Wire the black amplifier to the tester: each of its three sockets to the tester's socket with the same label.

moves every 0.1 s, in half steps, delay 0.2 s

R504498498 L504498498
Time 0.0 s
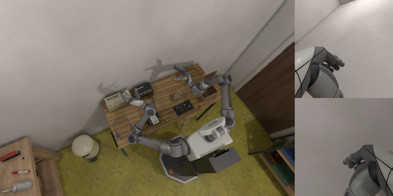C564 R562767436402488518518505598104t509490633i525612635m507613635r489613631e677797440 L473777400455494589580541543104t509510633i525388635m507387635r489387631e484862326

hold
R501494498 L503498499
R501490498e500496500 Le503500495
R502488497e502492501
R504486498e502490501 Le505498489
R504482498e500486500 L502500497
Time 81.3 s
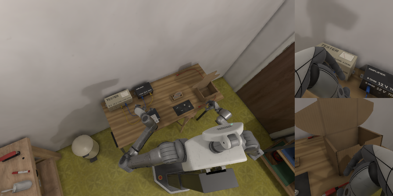C564 R655866407440578519530500595017t516527623i518574624m506547580r489543571e716823293 L498833390524573563594499465007t517467622i518432624m507454580r489457571e474818271

R491510503
R479522505
R467532509e470522516
R459536511e463526516
R464538510e459528514
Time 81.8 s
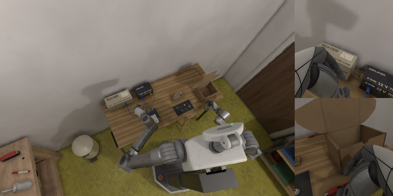C564 R652870408440578519530500595017t516527623i518574624m506547580r489543571e713825294 L498833390524573563594499465007t517467622i518432624m507454580r489457571e474818271

R471538507e463524509
R483532503e472516505
R493526500e482510502
R498520499e487506501
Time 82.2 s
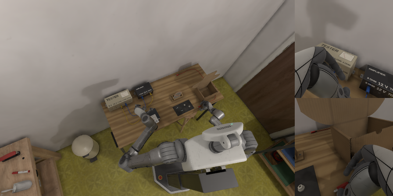C564 R645878411440578519530500595017t516527623i518574624m506547580r489543571e706830297 L498833390524573563594499465007t517467622i518432624m507454580r489457571e474818271

R501516498e490506501
R501510498
hold
hold
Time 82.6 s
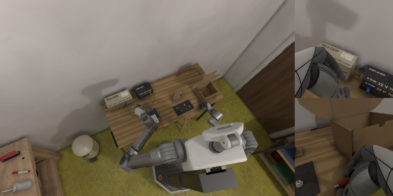C564 R644882411440577519530500595017t516527622i518574624m506547580r489543571e702832297 L498833390524573563594499465007t517467622i518432624m507454580r489457571e474818271

hold
Rt500503500i500497500
R501504498t501504500i501495500
hold
Rt500504500i500495500
R503502499i500495500
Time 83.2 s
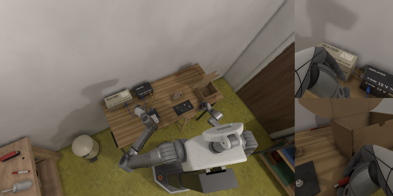C564 R644882411440578519530500595014t516529622i518572624m506547580r489543571e702832297 L498833390524573564594499465007t517467622i518432624m507454580r489457571e474818271

Rt500503501i500495500
Rt500504501i500495500
Ri500495500
Rt500500501i500499500
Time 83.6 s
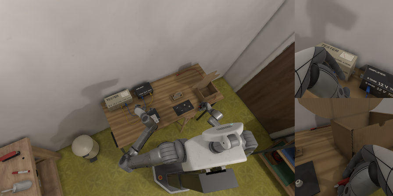C564 R644882411440578519530500595008t517532622i519566624m507547580r489543571e702832297 L498833390524573564594499465007t517467622i518432624m507454580r489457571e474818271

R501502498t501509498i502491496m500500498r500500499
Rt502517494i504483491m500500496r500500497
Rt502523491i504478487r500500497
Rt502522491i502480489m500500497r500500497
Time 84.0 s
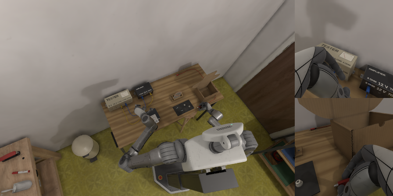C564 R644882411440578519530500595005t517534622i519564624m507547580r489543571e702832297 L498833390524573564594499465007t517467622i518432624m507454580r489457571e474818271

Rt502522491m500500497r500500497
Rt502522491m500500497r500500497
R502498497t502522490m500500497r500500497
R503482492t502523490i503481489m500500497r500501497
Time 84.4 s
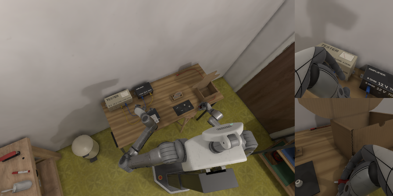C564 R644882411440578519530500595000t517537622i521559621m507547575r489543567e702832297 L498833390524573563594499465007t517467622i518432624m507454580r489457571e474818271

R507460490t502523490m500500497r500501497
R522438496500502500500t501518493i502485492m500500497
R543424505501506503500t501512496i502490496m500500497r500501498
R569424520501512503500t501511496i501491496m500501497
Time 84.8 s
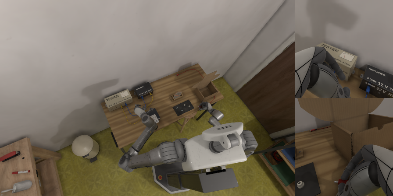C564 R645879410440578519530500595000t518538622i520559622m507547571r489544563e704831296 L498833390524573563594499465007t517467622i518432624m507454580r489457571e474818271

R589432533501518503500t501510496i500492496r500501499
R597438539502520504500t501510496m500502499r499502499e546466514
R597438541502520504500t501511495i501491495e545464516
R596436543503520502500t501510496i501492496
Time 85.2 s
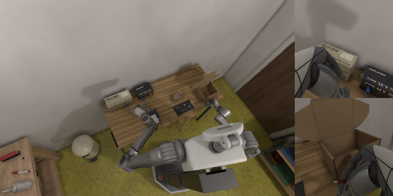C564 R659863414441577524538500593000t517538623i520559623m507548568r489545561e713825297 L498833390524573564594499465007t517467622i518432624m507454580r489457571e474818271

R592432545503520502500t501511495i502490495
R587430549503520502500t501510496i502491496
R581428552502522504500t501510496
R576424556505524503500t500510496
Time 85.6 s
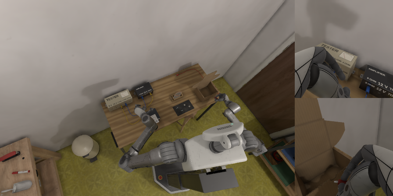C564 R679850424443575534551500586000t517538622i519559623m507549567r488547560e722817301 L498833390524573563594499465007t517467622i518432624m507454580r489457571e474818271

R572422558505524503500t500511496i501490495e516480547
R568420560505524503500t501514495i502488494
R563418564505524503500t501512495i502489494
R559418564505524503500t500511496i501490495
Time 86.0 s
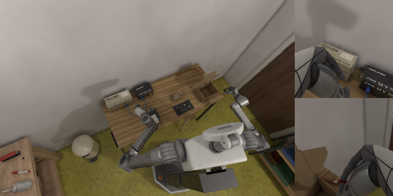C564 R696834437447572545564500577000t517537622i520559623m507549567r488547560e727812309 L498833390524573563594499465007t517467622i518432624m507454580r489457571e474818271

R557416565505524503500t501513494i500489493
R555414566507522504500t501516494i501486492e499474574
R546412567507522504500t501518492i502484490e496470577
R538410569508520503500t502520491i502483489e490466583
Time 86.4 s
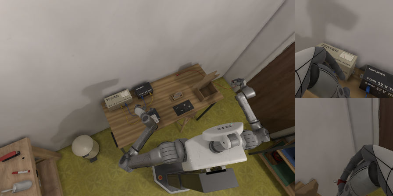C564 R710816452453568556577500564000t518538622i520558623m507549567r488547560e728808323 L498833390524573563594499465007t517467622i518432624m507454580r489457571e474818271

R529408572508518503500t502522490i502481487
R519406576508514503500t502522490
R508404578508512503500t502522490
R495404576508510503500t502522490
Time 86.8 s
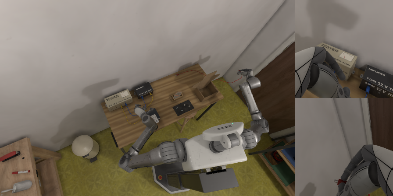C564 R719798468459564565585500553000t518538622i519558623m507549567r488547560e726801339 L498833390524573564594500465007t517467622i518432624m507454580r489457571e474818271

R485406576509508504500t502522490e466450590
R473408576509504504500t502522490
R463410574509504504500t501522490
R446416570508502503500t501522490
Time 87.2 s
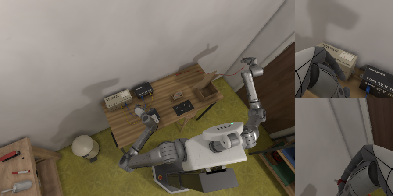C564 R719778485462559571588501547000t518538622i519558623m507549567r488547560e720791359 L498833390524573563594499465007t517467622i518432624m507454580r489457571e474818271

R433422568508500503500t501522491
R418430565508500503500t501522491
R406438557509500501500t501522491i504480487
R394450547507498500500t501521491e431468552
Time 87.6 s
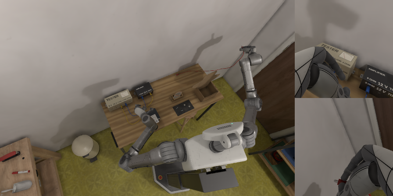C564 R710760501461554575589501546000t518538622i519558623m507549567r488547560e709780376 L498833390524573563594500465007t517467622i518432624m507454580r489457571e474818271

R389462536506496502500t501519491i504482488e434474545
R382474517503496502500t501516493i503485490e435488536
R379486498502496501500t500513495i502487492e440504525
R381500476500496500500t499509497i502491495e451522513
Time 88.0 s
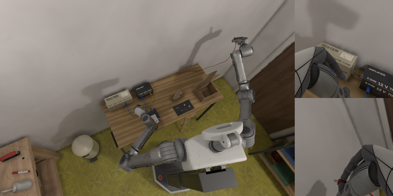C564 R688749513459550576588500547000t518538622i520558623m507549567r488547560e695773387 L498833390524573563594499465007t517467622i518432624m507454580r489457571e474818271

R386514457498494499500t499509497e462534503
R394526443497494498500t500510496i498491495e470542494
R403530432495496497500t500513495i501488493e473544489
R409536424495496497500t500515494i502486491e473548487
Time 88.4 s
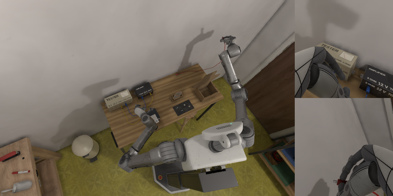C564 R662749509457550575587500550000t518538623i521558623m507549567r488547560e685777390 L498833390524573563594499465007t517467622i518432624m507454580r489457571e474818271

R412538424495496497500t500517493i502484490e473548487
R417538427494496498500t501520491i502482488e472542488
R427534434494496498500t501522490i502480486
R443526449495496497500t501521491
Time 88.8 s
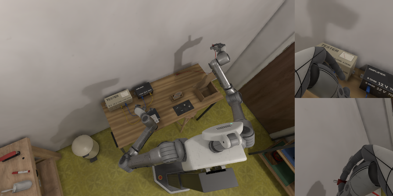C564 R642756494456553573586500552000t518538622i521558623m507549567r488547560e680787387 L498833390524573563594499465007t517467622i518432624m507454580r489457571e474818271

R463518465t501521491i504480487
R485510483t501521491
R498504492497498501500t500516493i502484490
Rt500511496i502489494m500500499r500500499
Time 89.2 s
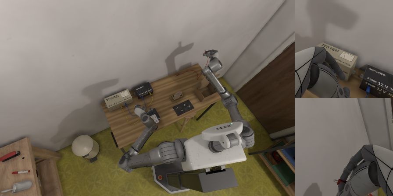C564 R629762483456555571585500553000t518538622i520558623m507549567r488547560e674794385 L498833390524573563594499465007t517467622i518432624m507454580r489457571e474818271

R504498498t499509497i501491495
Rt499509497r501500500
Rt499509497m500500501
Rt499509497r500500501
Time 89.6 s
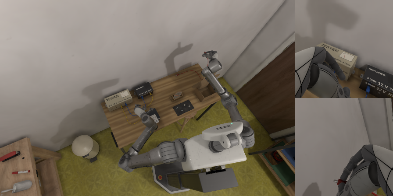C564 R629763482455556570584500554000t518538622i520559623m507549567r488547559e674794385 L498833390524573563594499465007t517467622i518432624m507454580r489457571e474818271

Rt499509497
Rt499509497
Rt499509497
Rt499509497
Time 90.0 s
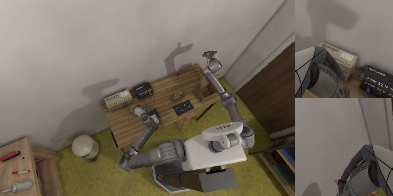C564 R629763482455556570584500554000t518538622i519559623m507549567r489547560e674794385 L498833390524573563594499465007t517467622i518432624m507454580r489457571e474818271

Rt499509497
Rt499509497i502490494
Rt499509497
Rt499509497
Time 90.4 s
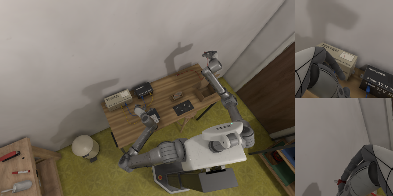C564 R629763482455556570584500554000t518538622i519559623m507549567r489547560e674794385 L498833390524573563594499465007t517467622i518432624m507454580r489457571e474818271

Rt499509497
Rt498509497
Rt498509497
Rt498509497
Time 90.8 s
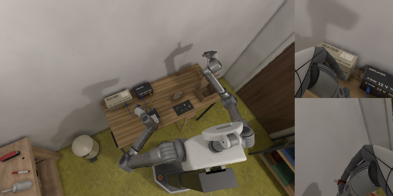C564 R629763482455556570584500554000t518538622i519559623m507549567r489547560e674794385 L498833390524573563594499465007t517467622i518432624m507454580r489457571e474818271

Rt498509497
Rt498509497
Rt498509497
Rt498509497
